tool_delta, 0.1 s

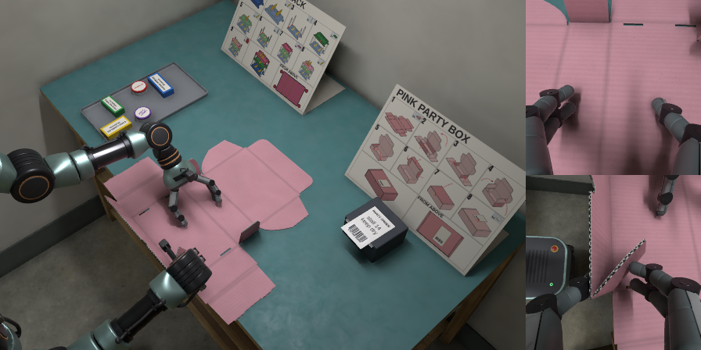R -201 1181 635, -23 85 47, 74 -17 66, 36, tips 0 -27 145, 12 26 146, -12 28 146. L -169 1209 834, 44 80 -41, -74 6 -67, 94, tips 0 56 145, 12 -55 147, -12 -55 146. Base. Camera 1231, 0 79 62, 100 0 0

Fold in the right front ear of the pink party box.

R504500504500500500503t500498499i500501500m500501500 L490504509501499501499t500500501i500500500m500500501 B500500500
